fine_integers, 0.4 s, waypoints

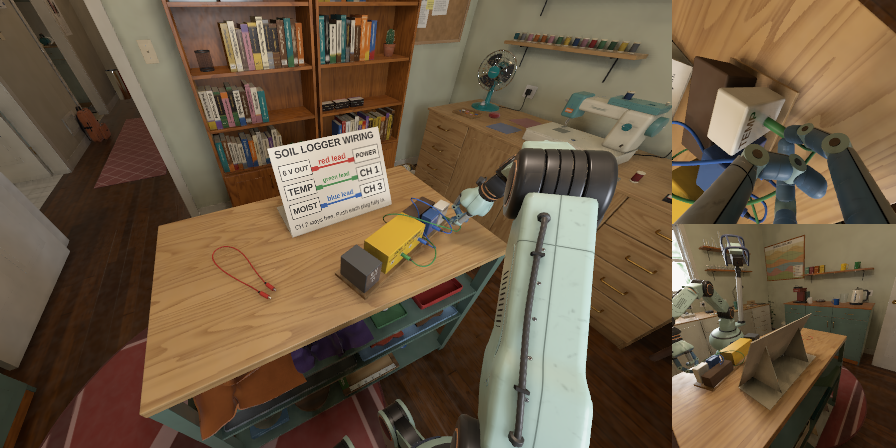R 414 -503 863, 43 7 -90, -89 -11 -44, 15, tips 0 28 102, 7 5 145, -7 6 144. Base. Camera 53 167 1413, 65 -38 -66, -51 -86 0
41446,-50258,86310,-20709,18345,-4054,1462,0,2844,10208,663,497,14541,-653,649,14431,0,0,0

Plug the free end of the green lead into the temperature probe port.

41012,-50297,86173,-20681,18310,-4103,941,0,2814,10182,-505,-113,13828,424,-150,13701,3,20,1
